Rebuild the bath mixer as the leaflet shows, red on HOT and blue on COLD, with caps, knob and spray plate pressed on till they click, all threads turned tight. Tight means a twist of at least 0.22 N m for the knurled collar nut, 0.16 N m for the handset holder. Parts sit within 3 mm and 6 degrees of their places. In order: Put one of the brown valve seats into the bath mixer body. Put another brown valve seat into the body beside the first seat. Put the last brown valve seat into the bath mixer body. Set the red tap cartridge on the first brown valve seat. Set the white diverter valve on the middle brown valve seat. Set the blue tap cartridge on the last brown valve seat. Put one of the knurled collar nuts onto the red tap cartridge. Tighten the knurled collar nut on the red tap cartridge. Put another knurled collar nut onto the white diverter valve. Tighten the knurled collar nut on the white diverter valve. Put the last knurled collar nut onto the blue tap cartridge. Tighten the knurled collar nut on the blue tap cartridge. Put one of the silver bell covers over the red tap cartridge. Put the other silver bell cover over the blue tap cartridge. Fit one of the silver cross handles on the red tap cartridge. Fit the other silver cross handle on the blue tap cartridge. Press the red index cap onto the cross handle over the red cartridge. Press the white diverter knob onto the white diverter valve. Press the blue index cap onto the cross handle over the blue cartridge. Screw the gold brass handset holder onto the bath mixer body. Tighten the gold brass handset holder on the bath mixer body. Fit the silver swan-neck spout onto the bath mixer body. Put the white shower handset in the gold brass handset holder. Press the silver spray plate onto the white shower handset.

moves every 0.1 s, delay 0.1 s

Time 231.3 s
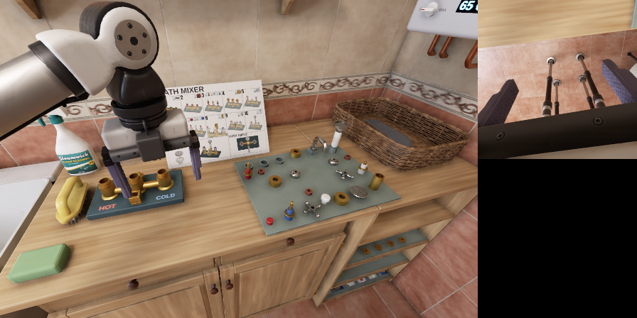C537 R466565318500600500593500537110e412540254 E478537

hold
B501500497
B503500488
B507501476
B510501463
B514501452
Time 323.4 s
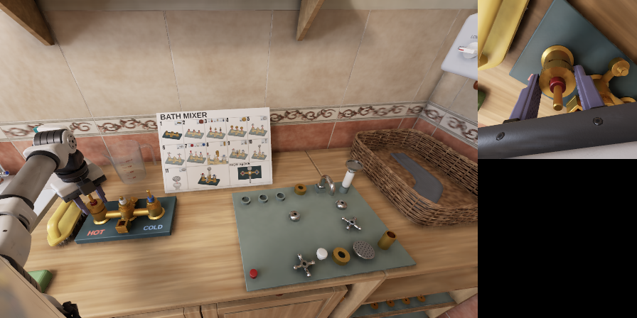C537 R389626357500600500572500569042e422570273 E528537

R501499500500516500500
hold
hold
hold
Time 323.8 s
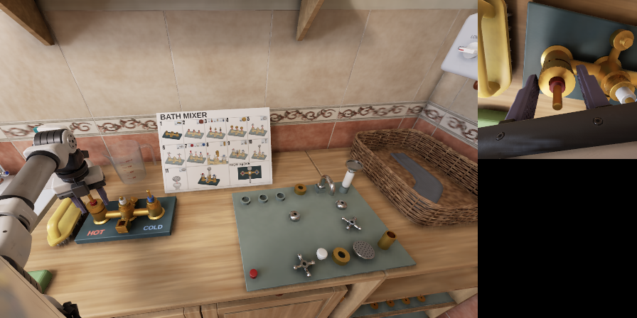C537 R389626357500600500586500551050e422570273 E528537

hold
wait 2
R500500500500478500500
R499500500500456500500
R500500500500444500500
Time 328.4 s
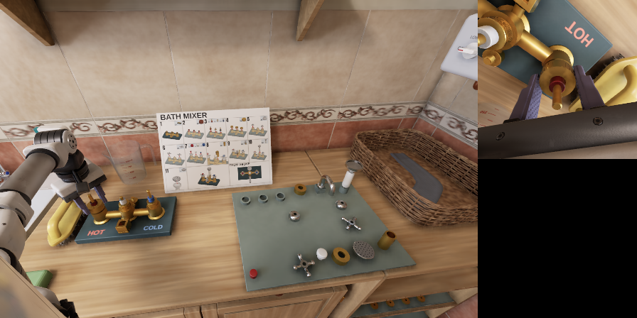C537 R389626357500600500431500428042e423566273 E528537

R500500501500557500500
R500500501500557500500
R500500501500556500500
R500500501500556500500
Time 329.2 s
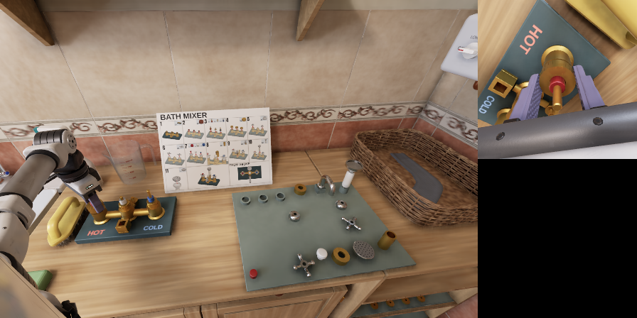C537 R389626357500600500427500569042e423569273 E528537

R501500501500555500500
R501500501500547500500
R501500501500537500500
R501500501500532500500
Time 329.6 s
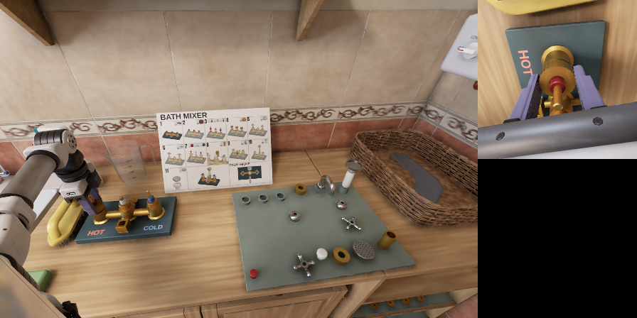C537 R389626357500600500488500599042e422569273 E528537

R501500501500531500500
R501499501500531500500
R500499501500531500500
R500500501500532500500
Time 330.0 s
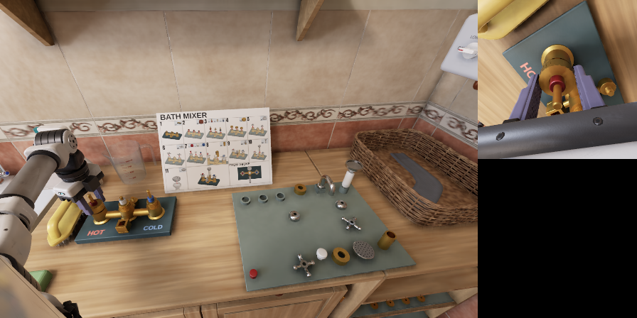C537 R389626357500600500528500596043e422570273 E528537

R500500501500530500500
R501500501500520500500
hold
hold
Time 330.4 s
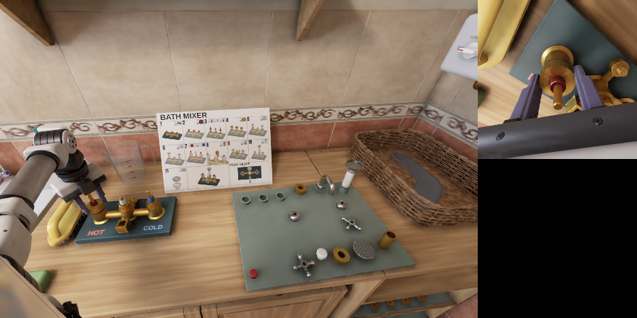C537 R389626357500600500557500582042e422570273 E528537

hold
R501500500500502500510
R501500500500502500509
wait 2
R500500500
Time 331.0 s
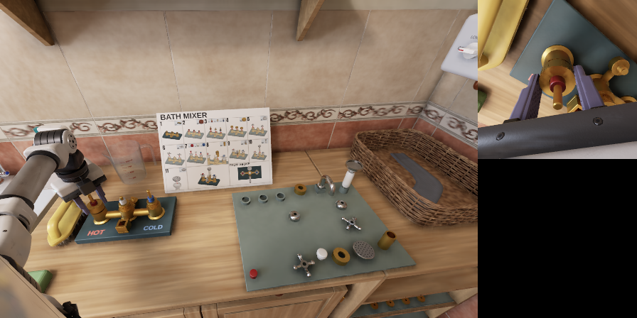C537 R389626357500600500558500581050e422570273 E528537

hold
hold
hold
R501488500
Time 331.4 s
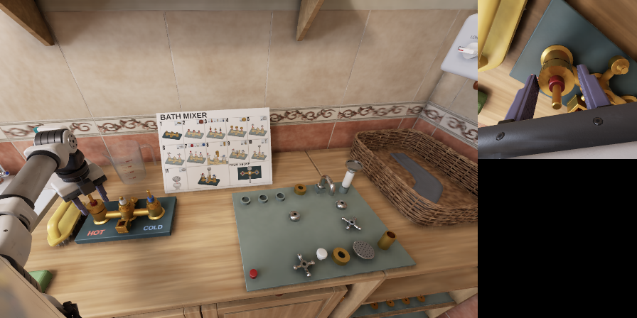C537 R389626357500600500559500581050e422570273 E528537

R504476499500499500500
R516465497500497500500
R529463495500494500509
R543468493500492500500
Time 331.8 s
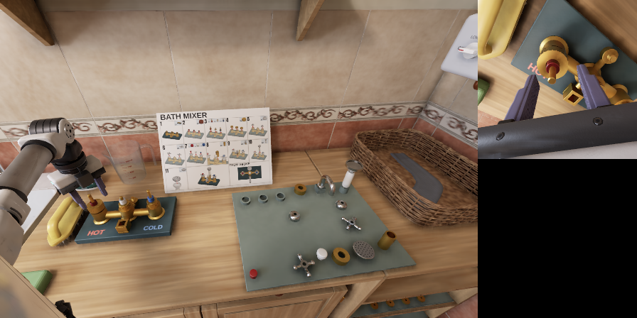C537 R395614356500600500556500583050e422564270 E528537

R551478492500491500500
R556488491500490499500
R558494491500489499500
R558499490500489499500
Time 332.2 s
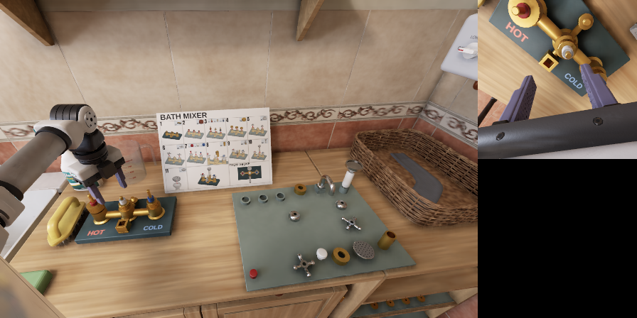C537 R416608352499600500544500590059e422558262 E528537

R559502490500489499500
R558504490500489499500
R558506490499489499500
R558507491500489499500
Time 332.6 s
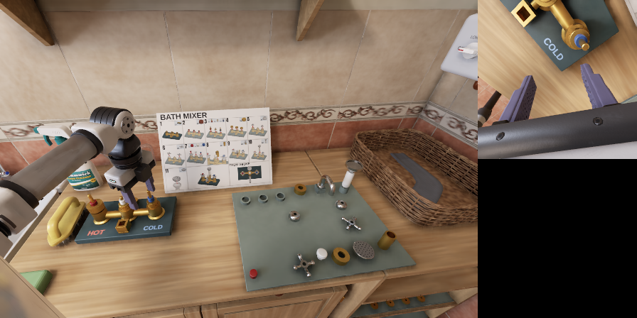C537 R439609348499600500530500595059e422556260 E528537

R559508491500489499500
R558508490500489499500
R558508490500489499500
R558508491500490499500
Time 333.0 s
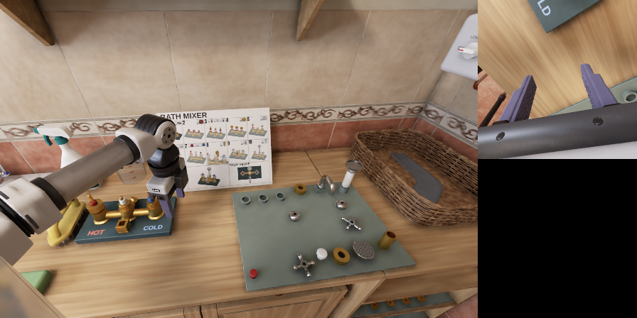C537 R462612344500600500515500599059e423553263 E528537

R558508491500490499500
R558508490500489499500
R557508490500489500500
R557508490500489500500
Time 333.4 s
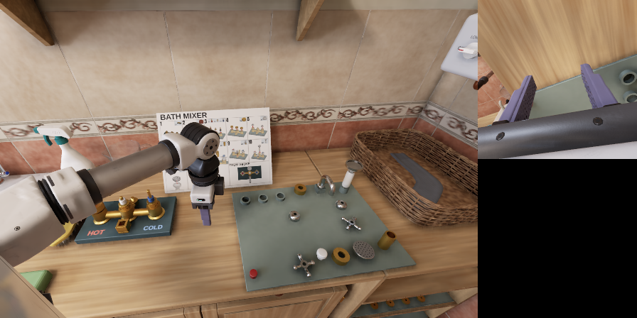C537 R485616340500600500500500600059e427550272 E528537

R557508490500490499500e513503534
R558508490500490499500e514512539
R558508491500489499500e518509541
R558508491500489499500
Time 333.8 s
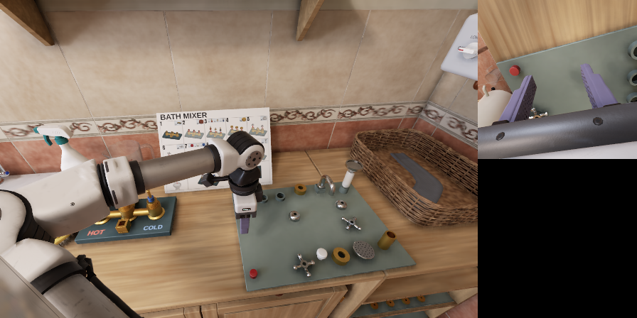C537 R508619336500600500486500599059e433552287 E528537

R557508490500489500500
R557508490500489500500
R557508490500489499500e535504542
R557508490500490499500e536515543
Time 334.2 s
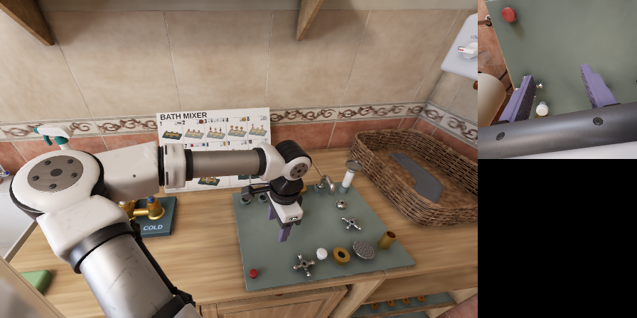C537 R530622333499600500471500596059e446550303 E528537

R558508490500490499500e543513542
R558508491500489500500
R557508490500489500500
R556510490500489499500
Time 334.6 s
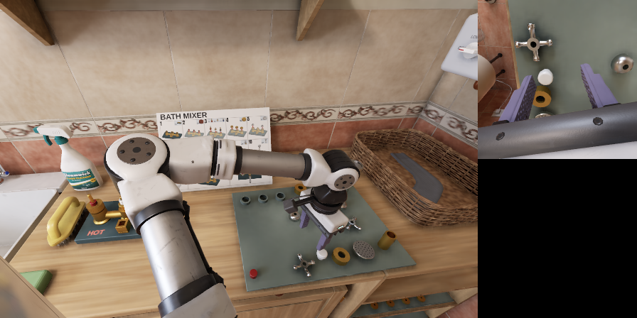C537 R556626328499600500455500589059e465552319 E528537

R552513491500490499500
R539517493500493499500
R524518496500496500500
R511512498
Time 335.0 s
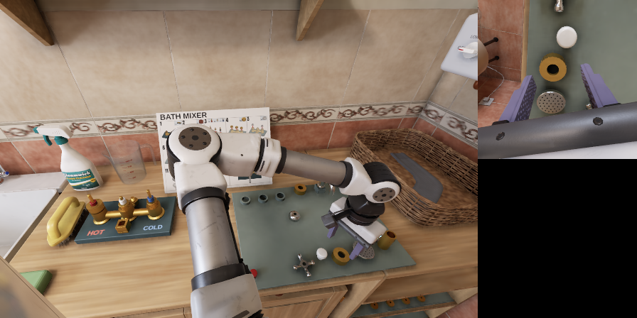C537 R570632326499600500448500585059e481554327 E528537

hold
hold
hold
hold
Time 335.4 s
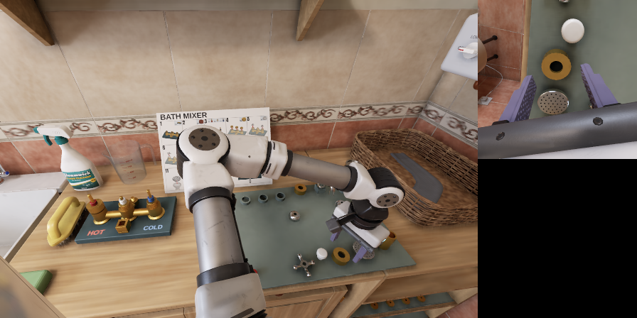C537 R571633326500600500447500585059e482555327 E528537

R500507500
R500514499
R500520499
R500521499
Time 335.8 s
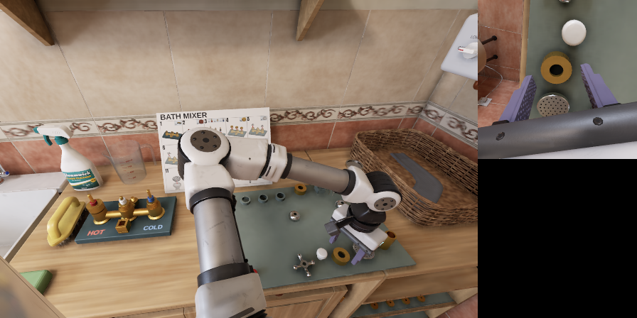C537 R571637325500600500447500585059e483557328 E528537

R499519500
R500514500
R500507500
hold
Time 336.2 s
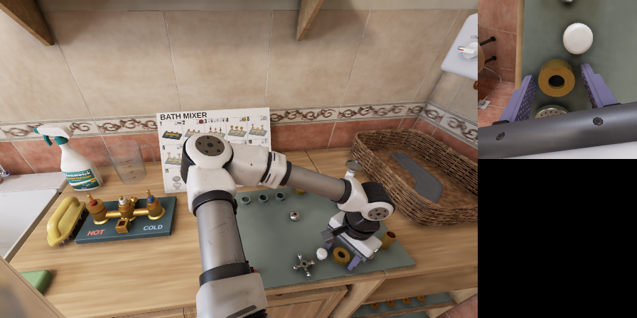C537 R571643325500600500447500585059e484560329 E528537

hold
R500500500500500500460
R500500500500500500460
R500500500500500500460
hold
R500500500500500500460
